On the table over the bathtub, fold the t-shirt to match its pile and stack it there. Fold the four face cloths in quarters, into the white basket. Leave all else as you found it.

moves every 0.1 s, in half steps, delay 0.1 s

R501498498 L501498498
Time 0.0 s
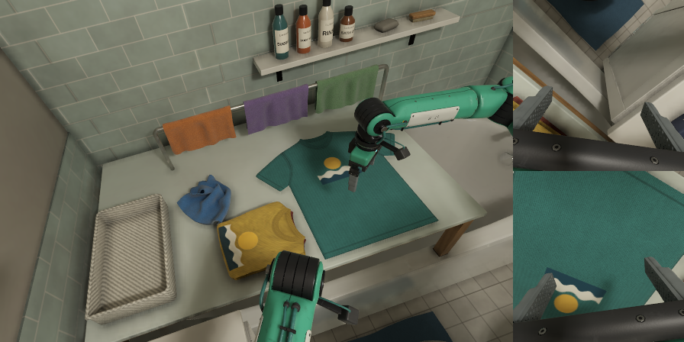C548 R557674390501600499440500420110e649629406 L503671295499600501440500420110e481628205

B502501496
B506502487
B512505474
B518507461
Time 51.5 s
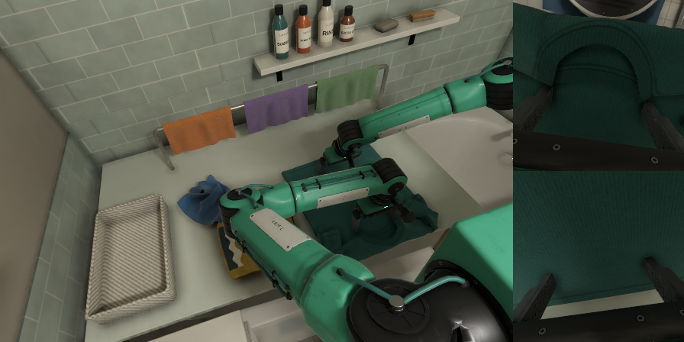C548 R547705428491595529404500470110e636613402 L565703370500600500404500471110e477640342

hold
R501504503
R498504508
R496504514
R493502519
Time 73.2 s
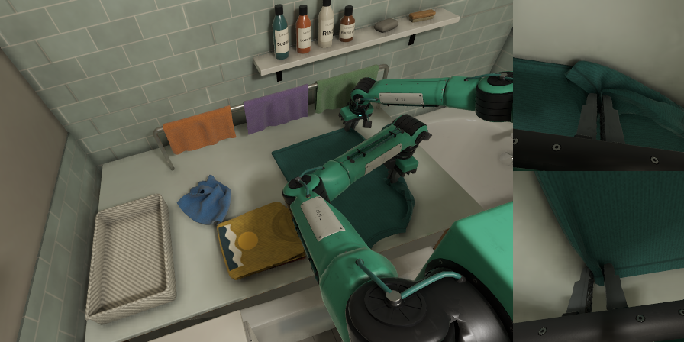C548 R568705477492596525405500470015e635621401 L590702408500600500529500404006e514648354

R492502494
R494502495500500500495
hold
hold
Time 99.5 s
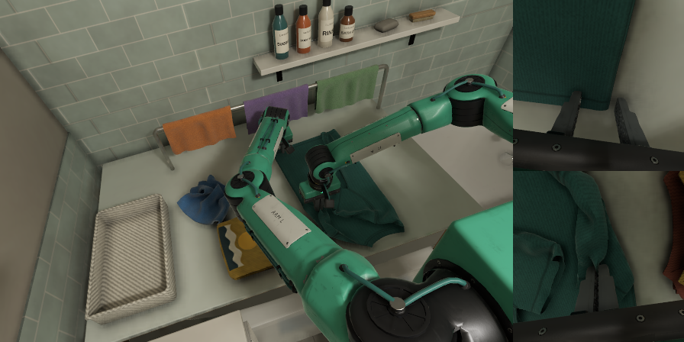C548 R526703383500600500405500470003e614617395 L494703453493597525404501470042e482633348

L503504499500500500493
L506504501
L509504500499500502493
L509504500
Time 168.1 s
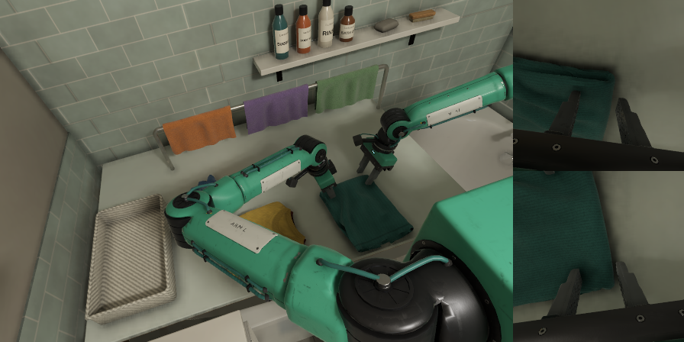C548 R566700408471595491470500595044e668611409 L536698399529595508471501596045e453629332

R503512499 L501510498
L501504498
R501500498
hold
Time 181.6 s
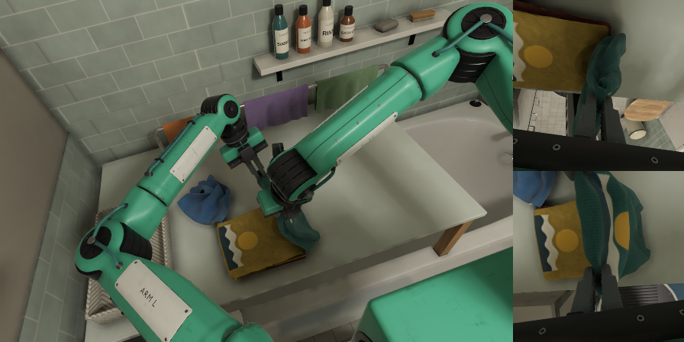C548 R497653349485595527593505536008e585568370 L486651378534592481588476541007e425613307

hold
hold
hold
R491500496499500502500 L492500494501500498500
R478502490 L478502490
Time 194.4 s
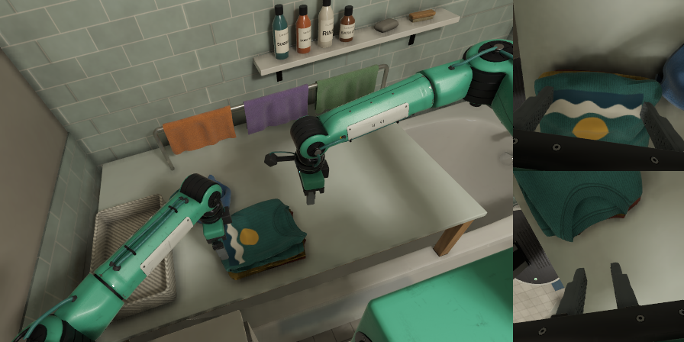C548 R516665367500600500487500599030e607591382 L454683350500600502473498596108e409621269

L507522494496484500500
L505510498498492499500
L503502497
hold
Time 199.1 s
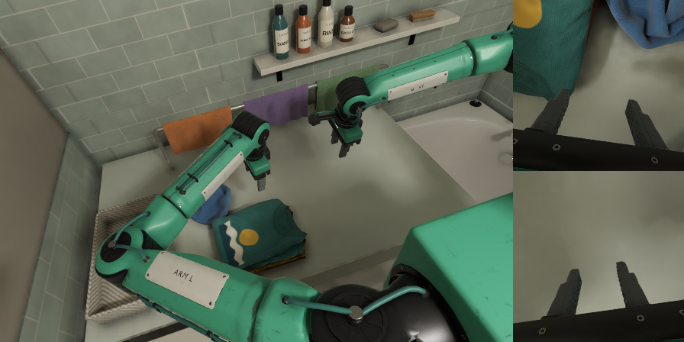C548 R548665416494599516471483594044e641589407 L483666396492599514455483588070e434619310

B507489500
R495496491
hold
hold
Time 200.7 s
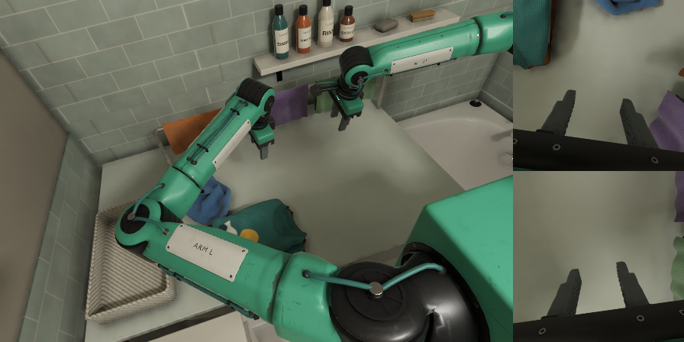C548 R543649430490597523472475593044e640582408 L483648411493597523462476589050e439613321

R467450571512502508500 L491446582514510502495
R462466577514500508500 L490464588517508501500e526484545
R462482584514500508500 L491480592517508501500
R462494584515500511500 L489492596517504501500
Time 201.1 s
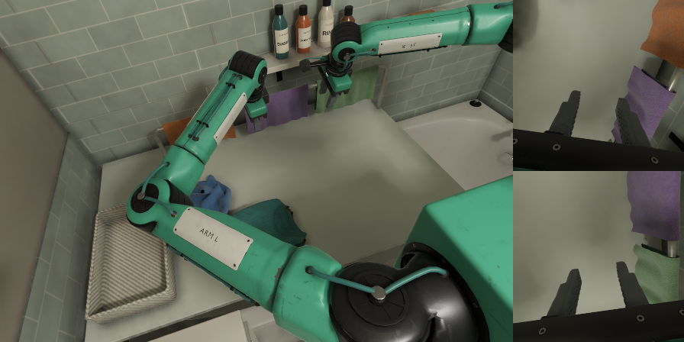C548 R535640446485594531474466590044e633581408 L481638429494594534469466589045e445609331

R461498585515502511500 L488498598519500502500
R463500584516502509500 L489502596519498502500
R463500580516500509500 L489502592517498501500
R473500563512500508500 L491500573515498500500
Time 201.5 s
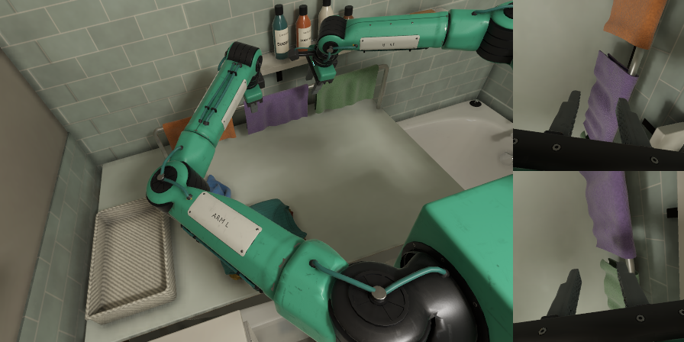C548 R525640467479588542477454586044e623586407 L478638453494588546469454584045e453610341

R483500543508500506500 L495500550511498501500
R493498521 L500500524
hold
L502496496502500501500
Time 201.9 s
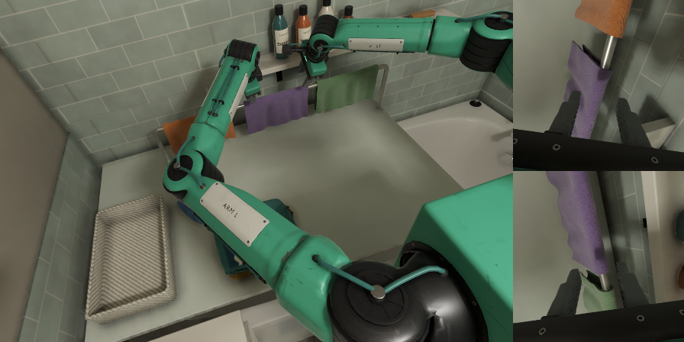C548 R522640473477586545479451584044e619588406 L477638460494586550469451581045e457611344

hold
hold
L503498499
R505500498 L504498500
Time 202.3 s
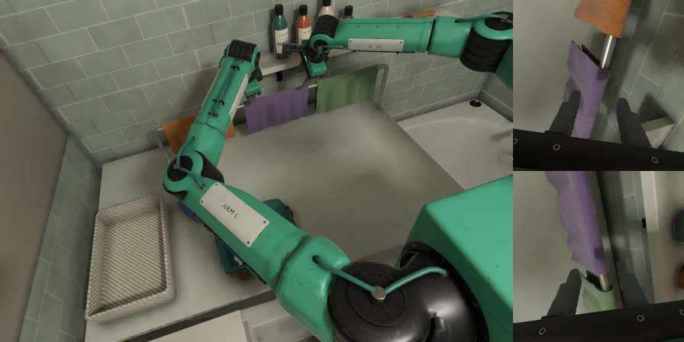C548 R522640473477586545479450584044e619588406 L477638460494586550469450581045e456611344

hold
R505498498
hold
hold
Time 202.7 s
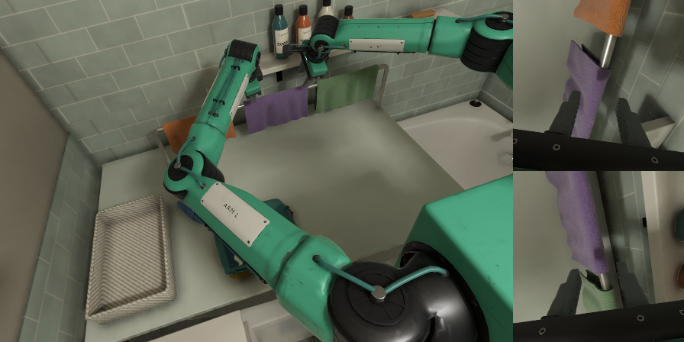C548 R523641473477586545479450584044e620588406 L477638460494586550469450581045e456611344

R502500501 L503502503
R503504503498500499500 L505506509498500499500
R502510505496500500500 L505512513496502500500
R504514506496500500500 L505514518496502500500
R503516508494500499500 L505516518494500499500
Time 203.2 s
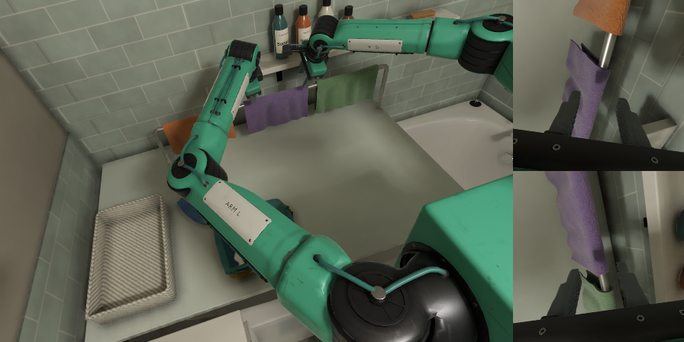C548 R523642475477587543479452585044e618590406 L477640463494587549469452582045e460611347

R503514508495500497500 L506518516495500497500
R501516507495500497500 L502518514495502497500
R498518508 L500520513e526496525
R498518508496500500500 L499520513497500501500
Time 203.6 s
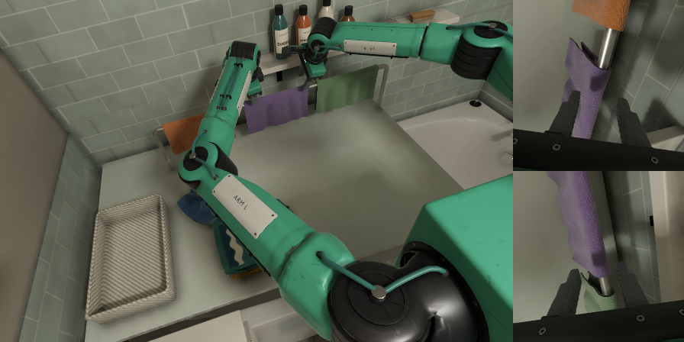C548 R522646477478589539478456587044e614593405 L478645467496589545469456585045e464611351

R500518509 L499520513497500501500
R502520510 L499522511
R501522507 L498522510
R499522506 L498522508
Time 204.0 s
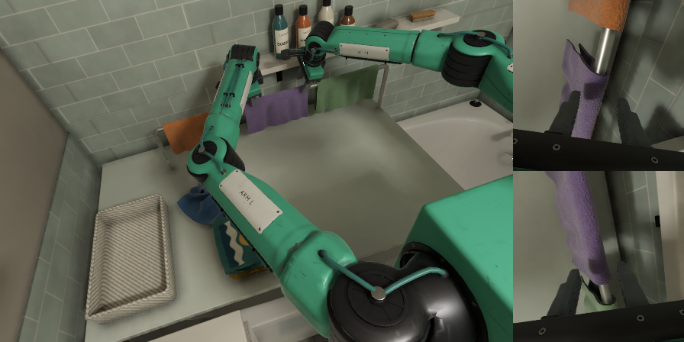C548 R522651480478590538478458588044e610597404 L477650470496590543469458585045e468612354

R498522508 L498522508
R500524509 L498522508
R499524506 L499522506
R502516505 L501518503
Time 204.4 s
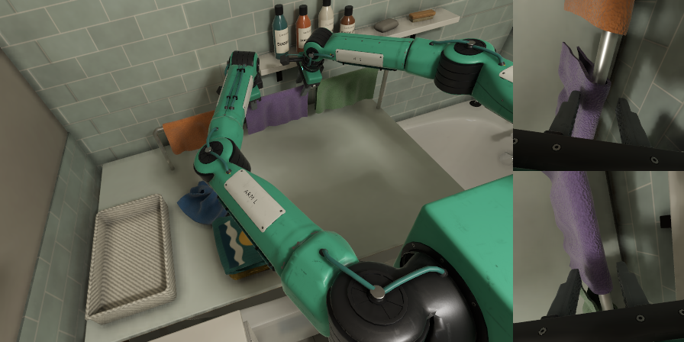C548 R521657482478590538478458588044e606601402 L476656472496590543469458585045e471614355

R503510503 L502510501
L503502499
hold
hold
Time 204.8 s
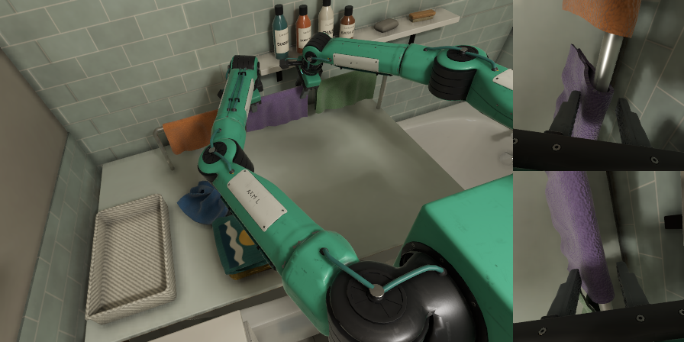C548 R520659483478590538478458588044e604602402 L476658473496590543470457585045e471615356

hold
hold
hold
R504496495 L502496496
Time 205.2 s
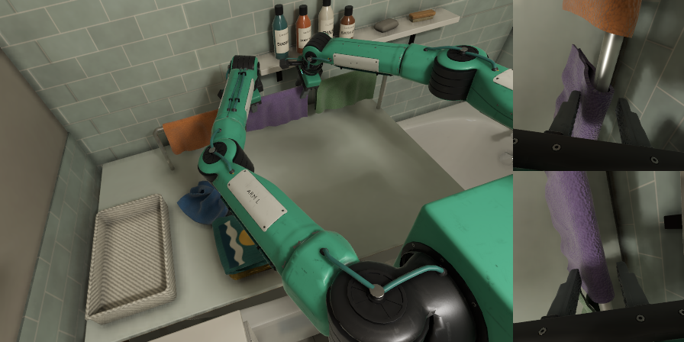C548 R521659483478590538478458588044e604602402 L476658473496590543469457585045e471615356

R505496494
hold
hold
hold
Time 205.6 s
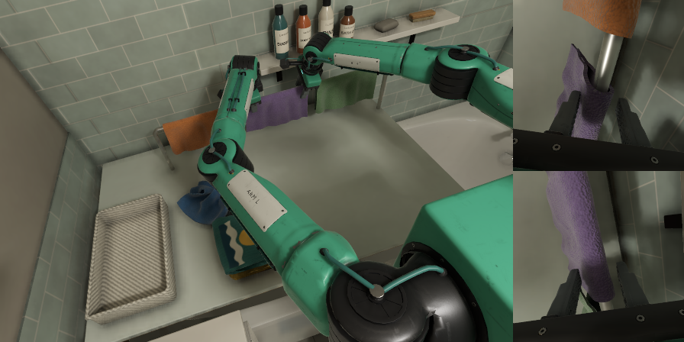C548 R521659483478590538478458588044e605602402 L476658473496590543469457585045e471615356

R503498495500500500497 L503498495500500500497
L504500491500500500496
R503496497 L504500491500500500497
R503496497500500500497
L503496497500500500497
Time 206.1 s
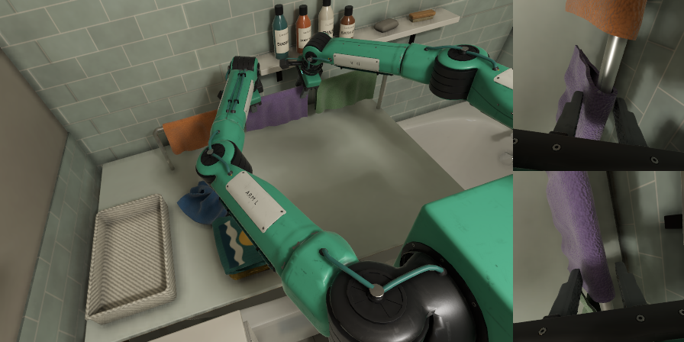C548 R521659483478590538478458588038e604602402 L476658472496590543469458585039e470616355

R504498495500500500497
L503496499500500500497
R504498495500500500497
L503496497500500500497
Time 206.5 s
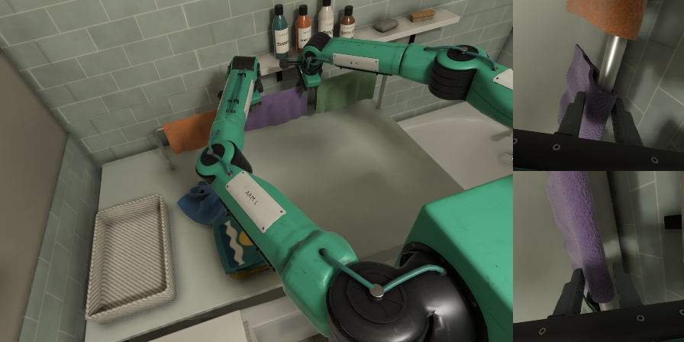C548 R520659483478590538478458588032e604602401 L476658472496590543469458585033e470615355

R504498495502500501497
L503498497500500500497
R505496498500500500497
L503498497500500500497
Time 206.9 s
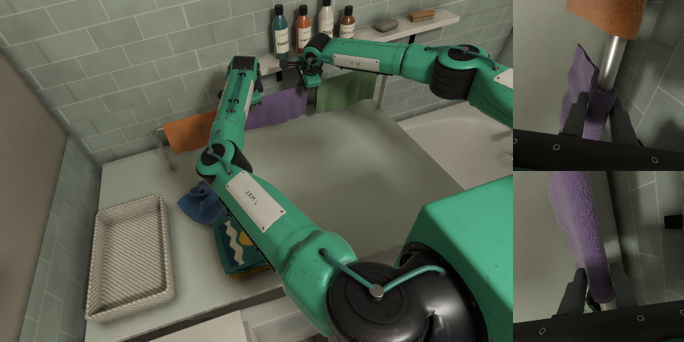C548 R521659483478590538478457588026e605602402 L476658472496590543469458585027e470615355

R503498495500500500497
R504498495 L501496498502500501497
R504498495500500500497
hold
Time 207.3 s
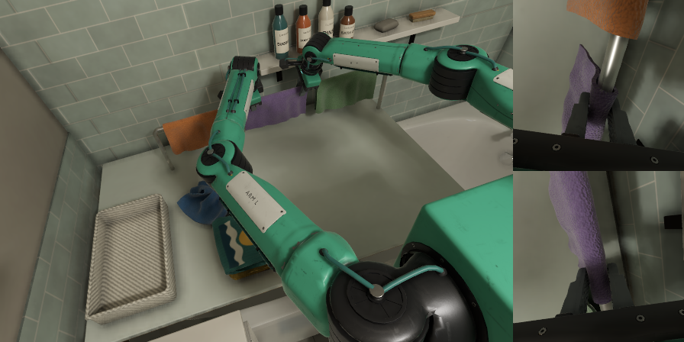C548 R521659483478590538478458588023e604602402 L476658472496590543469458585023e470616355

R504498495
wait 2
R504496495500500500497 L503494497500500500497
R505494494 L503490495
R505492494 L503488495
R506490492 L503486493
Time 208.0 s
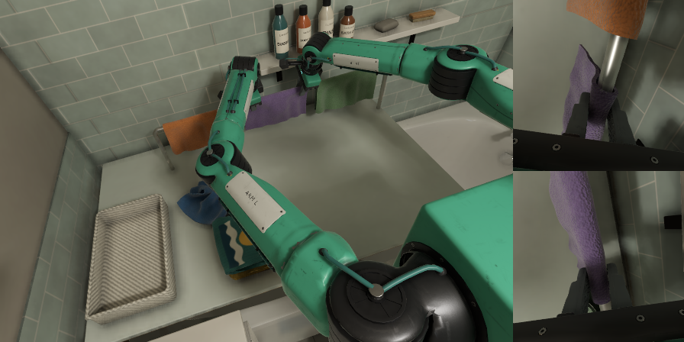C548 R520659483479590538477458588022e605601402 L476658472496590543470458585022e470615354

R506488492 L505484494
R506488492 L505484494
R506488492 L505486494
R506488492 L503486493
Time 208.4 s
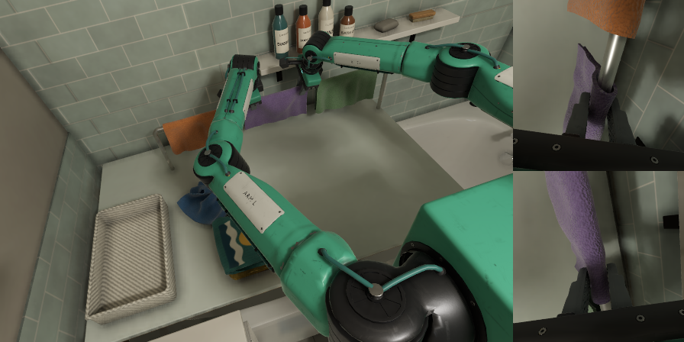C548 R521658482479590538477458588022e606600402 L477656471496590543470458585022e469615354

R506488492 L503486493
R506488492 L503486493
R506488492 L504488495
R506488492 L504490495
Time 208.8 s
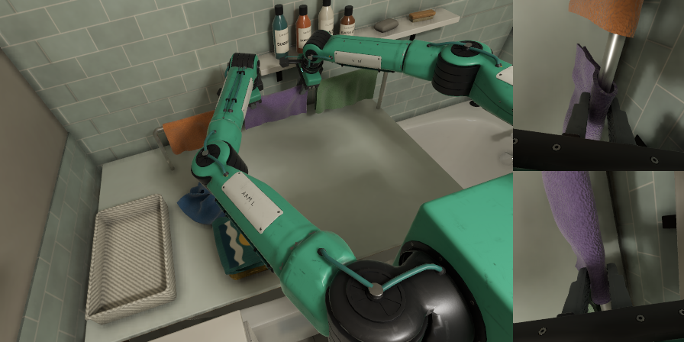C548 R521657482479590538477458588022e607600403 L477655470496590543469458585022e468614353

L504490495
R505492494 L504490495
R505494494499500502497 L504492495
R504494495 L503494497
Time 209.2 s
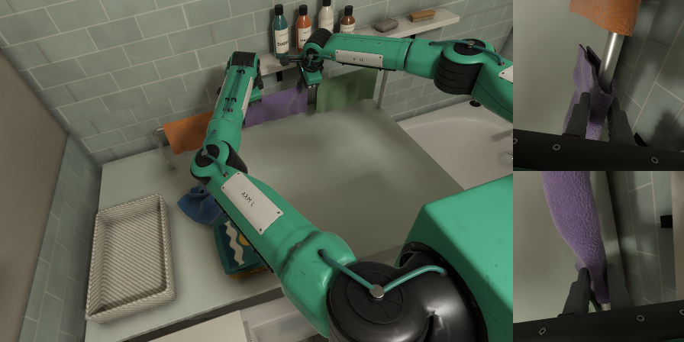C548 R521655481479590538477458588020e608599403 L477654470496590543469458585022e468614353

R504496495500500500497 L503494497
R503496495 L502494496
R504496495500500500497 L502494496500500500497
R504494495 L502496496
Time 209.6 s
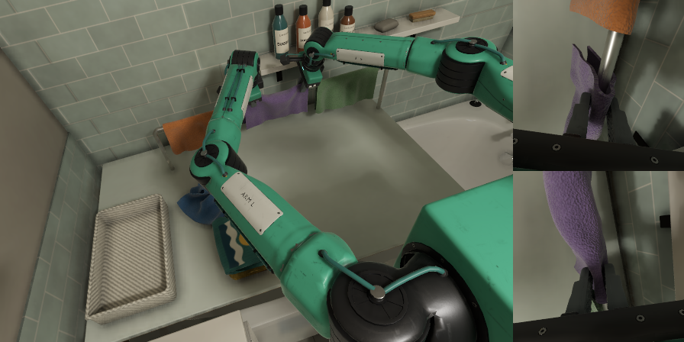C548 R521655481478590538478458588014e608598403 L477653470496590543469458585019e467614353

R503494497500500500497 L503496497500500500497
R503494497 L503496497
R503494495500500500497 L503496497500500500497
R504494495 L503494497
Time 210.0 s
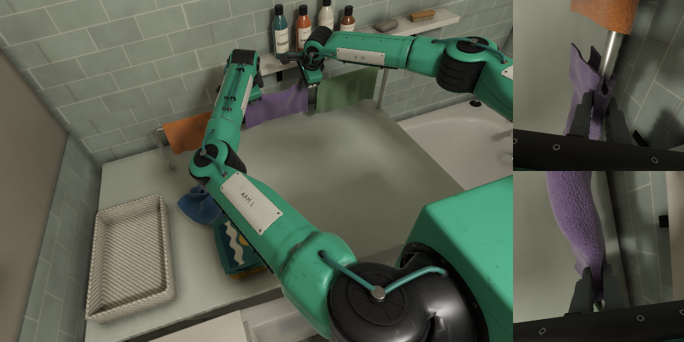C548 R521654481478590538477458588009e608598403 L477652469497590543469458585015e467613353

R504494495500500500497 L503494497502500501497
R504494495
R504494495 L502496496500500500497
R504494495 L503494495
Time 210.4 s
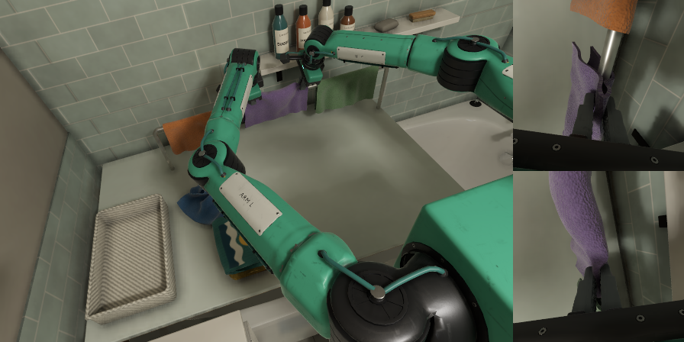C548 R521653480479590538477458588007e609597403 L477651469496590544469458585010e467613353

L502496496500500500497
L503498499
hold
hold
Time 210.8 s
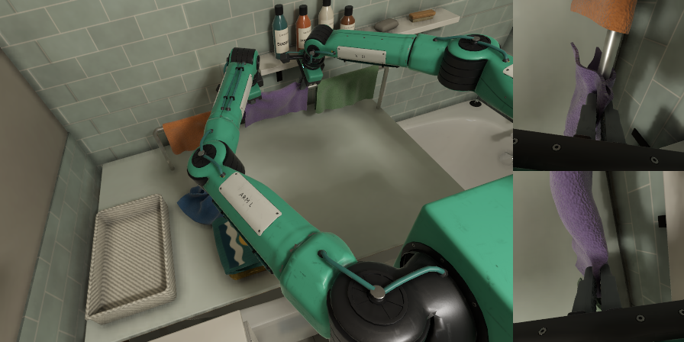C548 R522653480479590538477458588007e609597403 L477651469497590543469458585007e467613353

hold
hold
hold
hold
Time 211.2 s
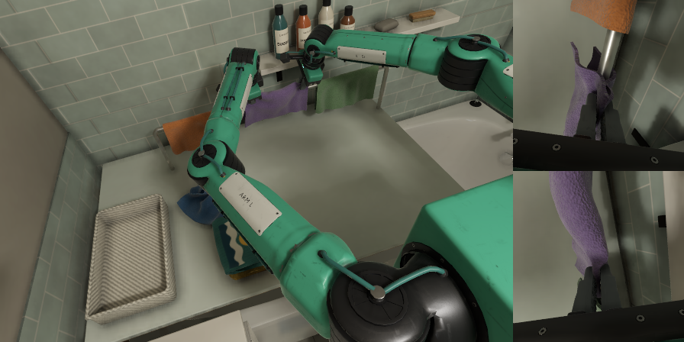C548 R522653480479590538477458588007e609597403 L477651469497590543469458585007e467613353

hold
hold
hold
hold
hold
